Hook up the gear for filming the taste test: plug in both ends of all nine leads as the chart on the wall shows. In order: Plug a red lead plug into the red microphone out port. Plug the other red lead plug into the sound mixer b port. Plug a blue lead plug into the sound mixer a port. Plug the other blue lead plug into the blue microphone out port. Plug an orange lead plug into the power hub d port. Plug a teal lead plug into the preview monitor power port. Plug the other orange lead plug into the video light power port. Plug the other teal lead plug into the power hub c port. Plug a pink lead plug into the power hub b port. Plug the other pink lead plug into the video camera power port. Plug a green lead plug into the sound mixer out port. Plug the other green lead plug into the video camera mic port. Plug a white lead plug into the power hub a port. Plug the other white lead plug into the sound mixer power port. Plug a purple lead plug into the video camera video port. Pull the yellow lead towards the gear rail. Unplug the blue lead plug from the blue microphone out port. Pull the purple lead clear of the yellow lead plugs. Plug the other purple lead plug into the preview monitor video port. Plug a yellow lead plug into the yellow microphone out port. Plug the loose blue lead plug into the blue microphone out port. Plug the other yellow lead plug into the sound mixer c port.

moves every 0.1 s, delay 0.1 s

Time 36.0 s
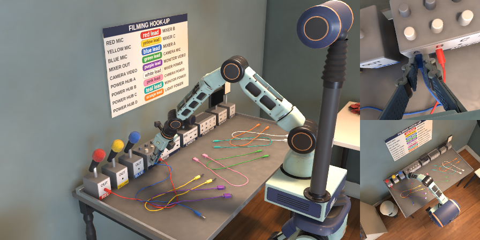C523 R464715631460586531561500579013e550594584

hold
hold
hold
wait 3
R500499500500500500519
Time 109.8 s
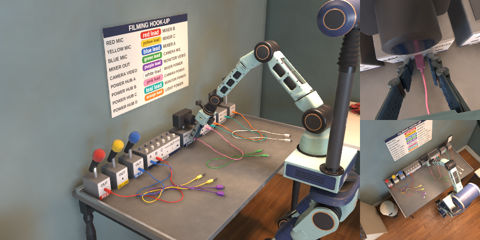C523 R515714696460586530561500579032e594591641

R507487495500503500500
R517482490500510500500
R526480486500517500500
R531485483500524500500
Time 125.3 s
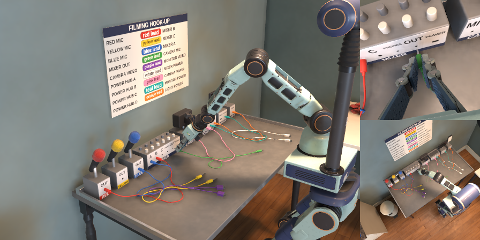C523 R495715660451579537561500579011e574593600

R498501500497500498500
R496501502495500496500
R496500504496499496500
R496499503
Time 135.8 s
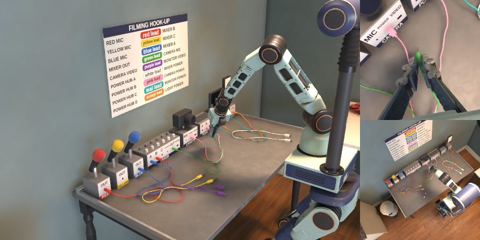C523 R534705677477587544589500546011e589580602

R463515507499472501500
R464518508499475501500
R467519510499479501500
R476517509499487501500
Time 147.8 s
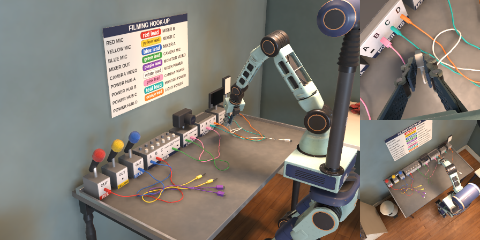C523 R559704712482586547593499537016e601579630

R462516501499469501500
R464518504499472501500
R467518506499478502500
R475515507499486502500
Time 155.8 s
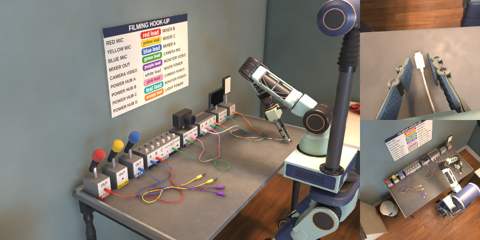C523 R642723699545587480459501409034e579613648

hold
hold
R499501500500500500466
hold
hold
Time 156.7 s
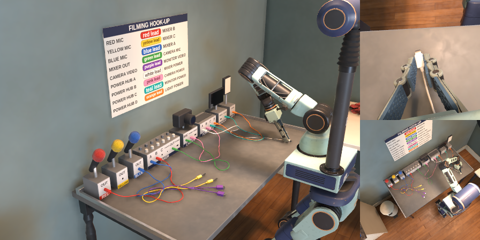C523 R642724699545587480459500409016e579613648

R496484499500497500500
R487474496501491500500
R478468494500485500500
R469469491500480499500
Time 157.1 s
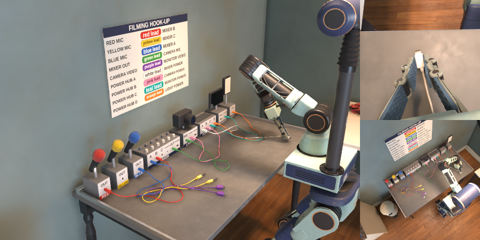C523 R638715698547587485468501405016e577605638

R463473489499476499500
R459478488500474499500
R458483488500474499500
R457488488499474499500
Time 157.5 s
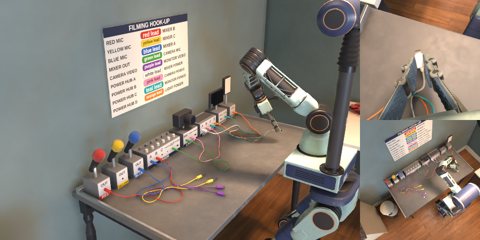C523 R622704694549587504504502400016e576594616

R457491488499474500500
R456494488500473500500
R456496488500473500500
R456498488500474500500
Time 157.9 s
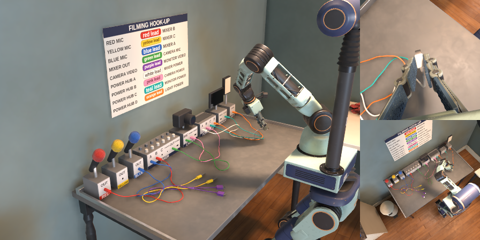C523 R603701689545587523544501410016e579588600

R456499488499474500500
R456499489499474500500
R456500489500474500500
R456501489500474500500
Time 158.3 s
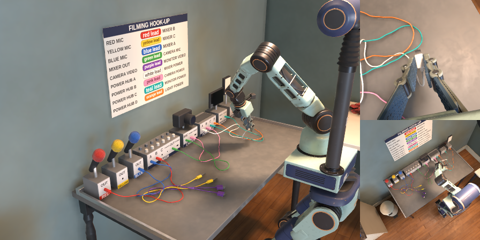C523 R583700684533587538575500434016e582585590

R456502488500474500500
R456502489500474501500
R456501489500474501500
R457501490500474500500
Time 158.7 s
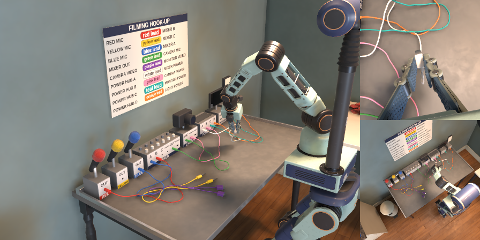C523 R564701679516586548595501468016e585583586

R456502490499473500500
R456503490499473500500
R456504490500474500500
R457506489500474501500
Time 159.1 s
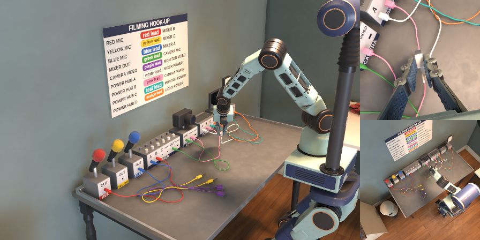C523 R545702675497586550600500507016e586582589

R457507490499473501500
R457508491499473500500
R457510491499474500500
R457512491499474501500
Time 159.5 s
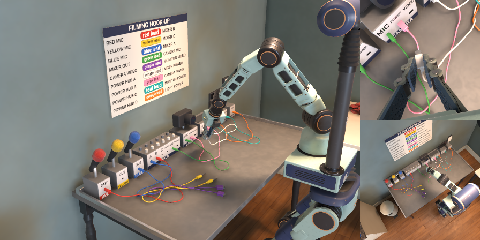C523 R526705671478586545589499545016e585582598

R457514492499474501500
R459516495499477501500
R463517498499481501500
R472514502500488500500
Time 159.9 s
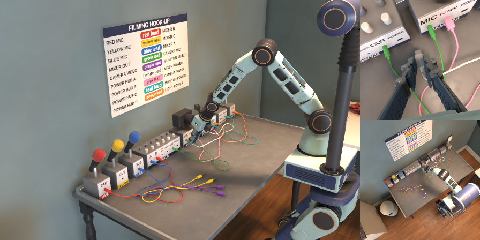C523 R507711668463586534568500574016e582587613

R483510504500494500500
R493505502
R499502501
hold
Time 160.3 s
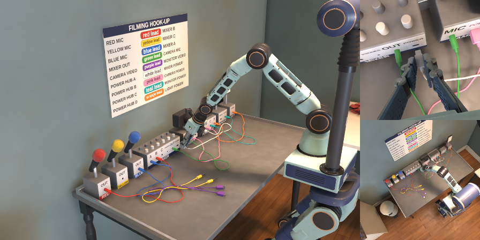C523 R501714669460586531561499579016e580590617

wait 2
R500500500
hold
R498500500
R497499500499500501500
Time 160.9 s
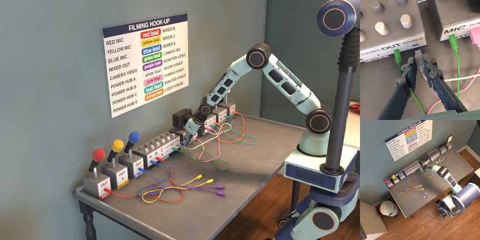C523 R501714669460586531561499579016e580590617

R496499501
R495499503
R495500503
R495499503
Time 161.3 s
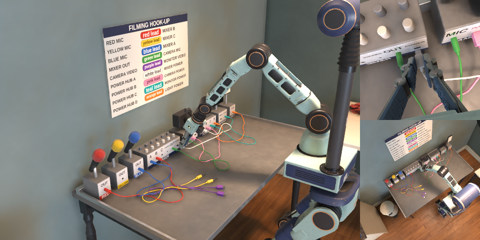C523 R499714670460586530561500579016e580591619

R495499503
R495500503
R495499504
R494499504
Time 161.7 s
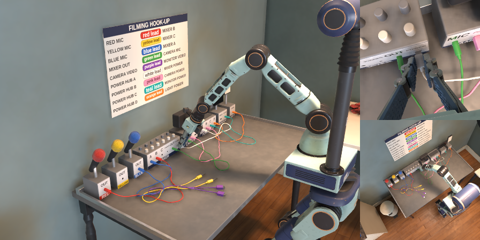C523 R498714671460587530561500579016e580592620

R492499505
R491499506
R490499507
R489499508
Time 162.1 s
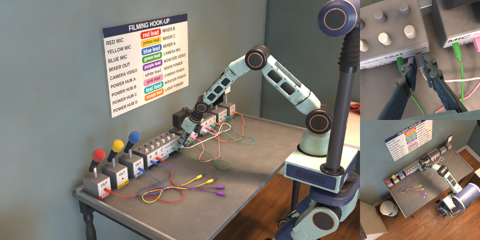C523 R497714672462587530561500579016e579593622

hold
R494499504
R496499502
R498499501
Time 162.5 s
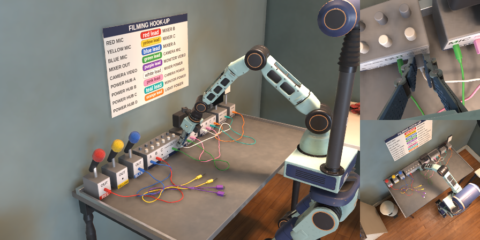C523 R496714672461587530561500579016e579593621

R499499500
R501499499
R501499498
hold
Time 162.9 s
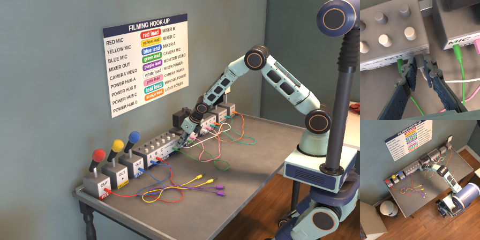C523 R497714672460586531561500579016e579592620

hold
R500499500
hold
hold
hold
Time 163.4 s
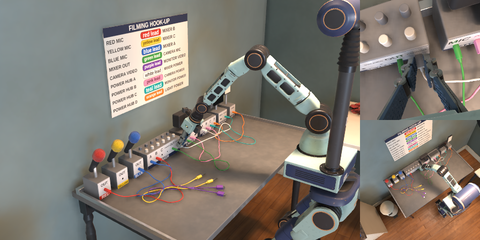C523 R497714672460586530561500579016e579592621

R500500500
hold
hold
hold
R500500500500500500522
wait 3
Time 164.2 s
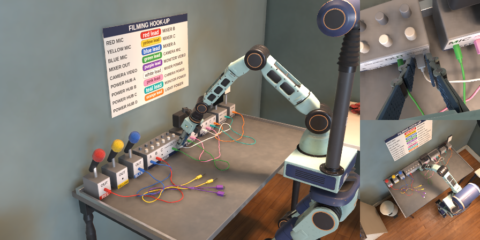C523 R496714672460586530561500579037e579593621

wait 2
R501499500
R503494498500499500500
R505488494500497500500
R510482486499489499500
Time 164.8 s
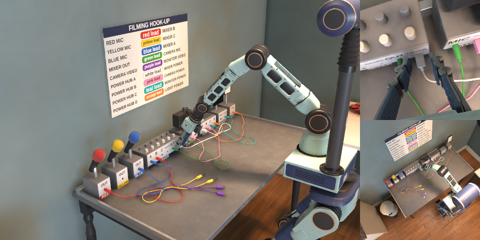C523 R497712671459586530560500580038e581590620

R514481478499481498500
R515484474498474497500
R514490470498469496500
R513494470498467495500
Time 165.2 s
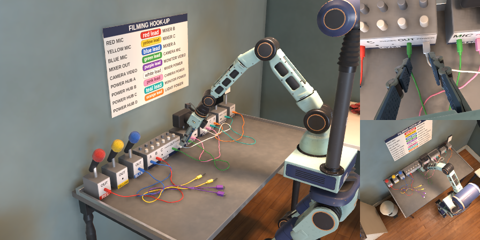C523 R503705662456588516533499594038e596584632

R513496469498467495500
R512498468499467494500
R512499468500466494500
R512499468500466495500
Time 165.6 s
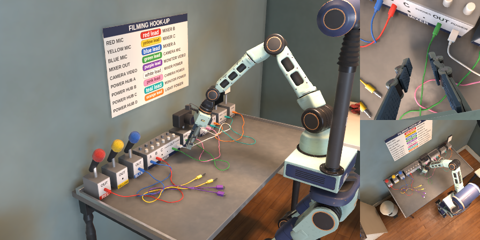C523 R509704649461592496485498599038e605586645

R512499469500467496500
R512500468501466496500
R512500467501466497500
R513500468501467498500
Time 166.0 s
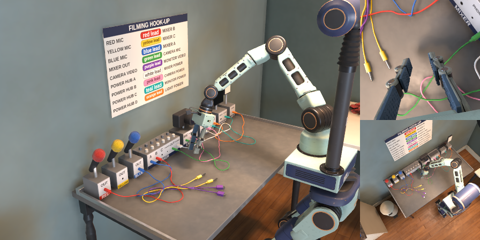C523 R514704635473594481439499579038e606591652

R513500468501467499500
R512501467500467500500
R512501467499467500500
R513501468498467500500
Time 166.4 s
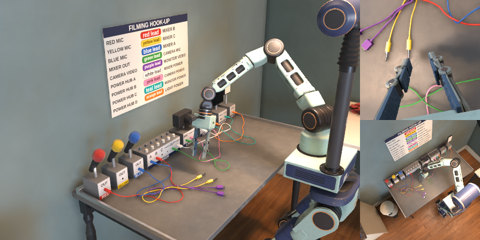C523 R519704621486595472408498540038e603596655

R512500468497468500500e488520510
R512501468496468500500
R512502469496467500500
R513502467495467499500
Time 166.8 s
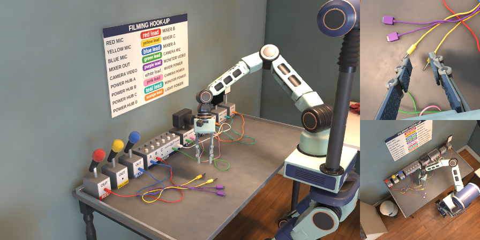C523 R525704607502594466400499492038e597604658

R512503468495468498500
R512504468495468497500
R511505467495468497500
R512507467495468497500
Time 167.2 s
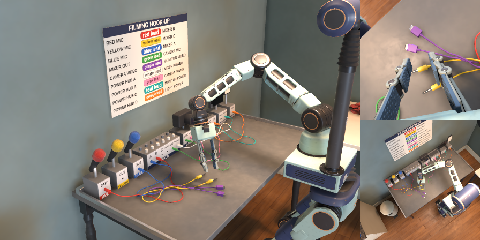C523 R530705593522591465416500446038e585614655

R512508467496468496500
R511510469497470496500
R510513472498473497500
R507513481499482499500
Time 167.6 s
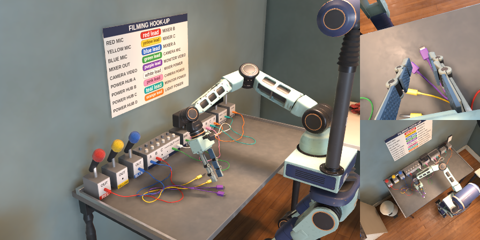C523 R534709579542588475450500414038e571623644

R504511490500490500500
R502506497
hold
R500500500
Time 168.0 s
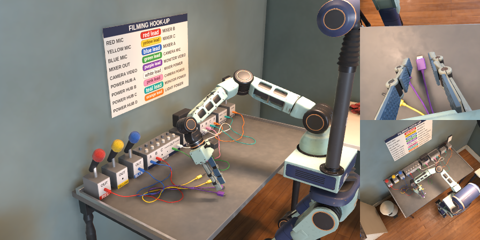C523 R536713575545587481462500407038e568625641

hold
R500501500
R499503501500502500500
R499508502500503500500e501506505
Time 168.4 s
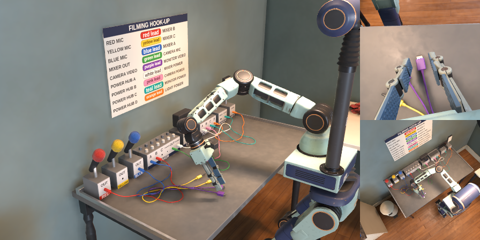C523 R536714575545587481461500408038e568625641

R499517502500503500500e500511506
R499523502500503500500
R500520501
R500513500
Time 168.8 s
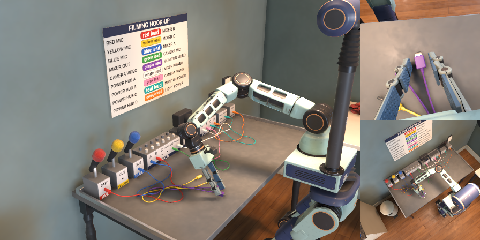C523 R535722576544587479457500410038e567630642

R500507500500500501500
hold
hold
R500502500500500500490
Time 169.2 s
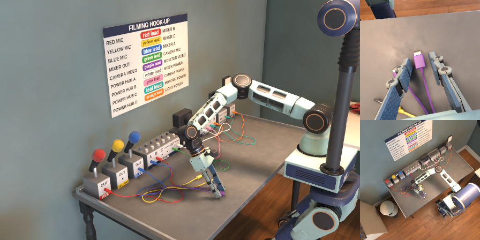C523 R535723576544587479457500410038e567631642

R500502500500500500490
R500502500500500500490
R500502500500500500469
R500502500
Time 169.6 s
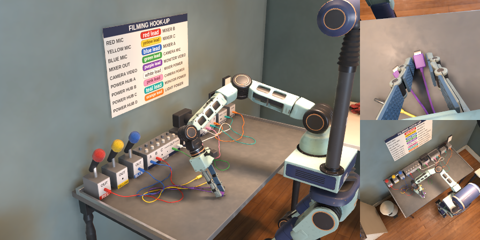C523 R535723576544587479457500410023e567631642

hold
hold
hold
R500500500
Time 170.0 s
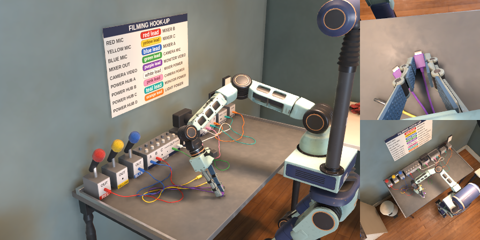C523 R535723576544587479457500410020e567631642

R500494501500502501500
R501485503500504501500
R506475510502511502500
R510471517503519503500
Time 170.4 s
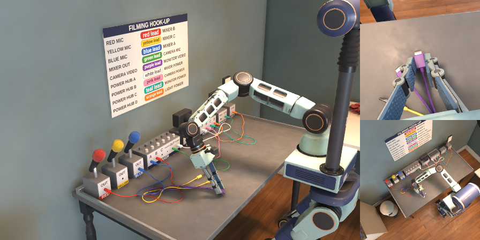C523 R536717578540588477450500413020e571625646

R514471524504526503500
R515473527504530503500e549461528
R516477528505532502500e552462522
R517480529505532501500
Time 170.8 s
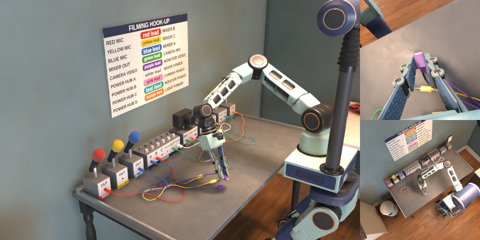C523 R543706589523592469418501443020e592607657

R518483529506531500500
R518484531506532500500
R518486531506532499500
R519488531506532499500
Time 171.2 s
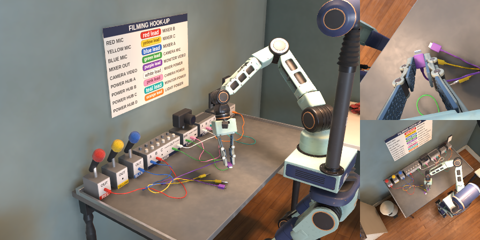C523 R551699602507595470401503488020e615590656

R519490531505531498500
R519491532505531497500
R519492532504531496500
R520493532504532496500
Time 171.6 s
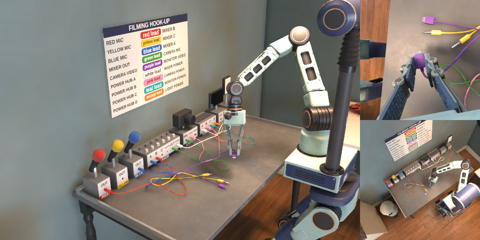C523 R560695616497597476407506536020e633577645

R520493533504532496500
R520494533503532496500
R520494532502531495500
R521495532502531495500e513489473
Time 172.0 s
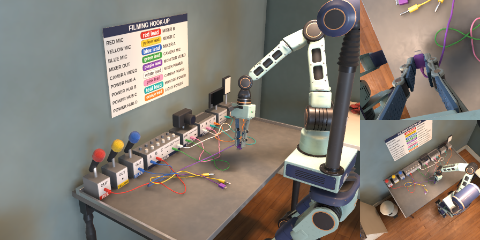C523 R569693630492598482435508575020e642570632

R521495532502532496500e510490473
R521495532501532496500e506491473
R521494532500532496500e501492474
R522494531500532496500
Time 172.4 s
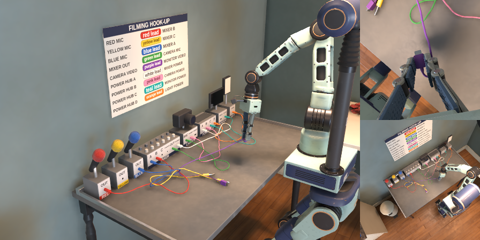C523 R578690644490599488478510597020e645566621

R523494530499532497500
R523494530499532497500
R523494530500532497500
R524493529500532498500
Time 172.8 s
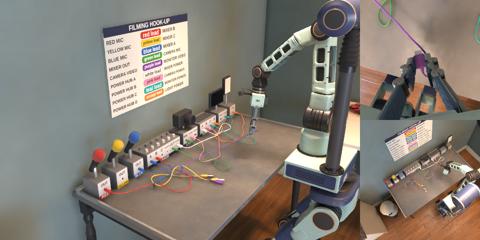C523 R588688656488599492526511596020e644564613

R524493528500533499500
R525493527500533499500
R525493525501533499500
R526493524502533500500
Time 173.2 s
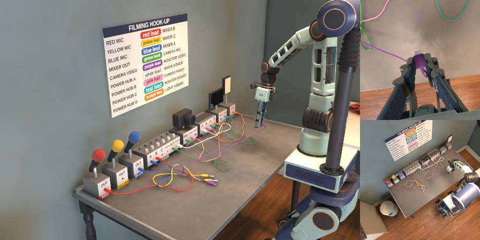C523 R599685668486599498570511571020e640563606

R526493522502533500500
R527493521503533500500
R527493520505533500500e480500482
R528493518506534499500e476501481
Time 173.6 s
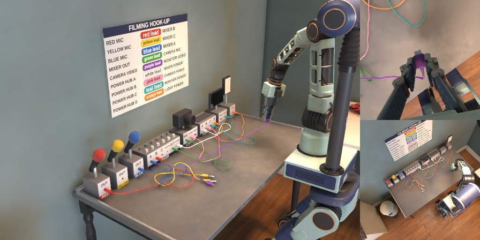C523 R611682677487599510595510529020e634563599

R528494516506534498500e473503481
R528494514507533497500e470506482
R528493513508533495500e465508483
R527493512508533494500e461511486
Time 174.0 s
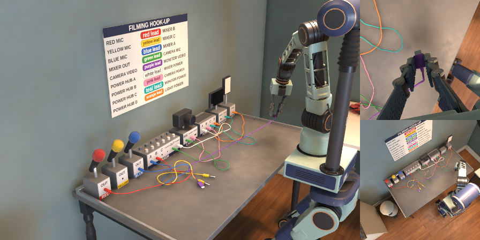C523 R623679683499597524598506479020e621565592

R526494510508531493500e456515490
R523495508507527493500e456517495
R518497506505520495500e464515500
R511498504503512497500e476511502
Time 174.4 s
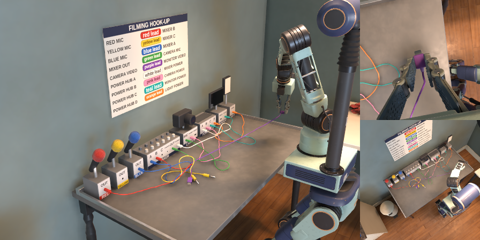C523 R633677687519594530582502443020e604571589

R505499502501505498500e488506501
R501499500
R500500500500500500500
hold
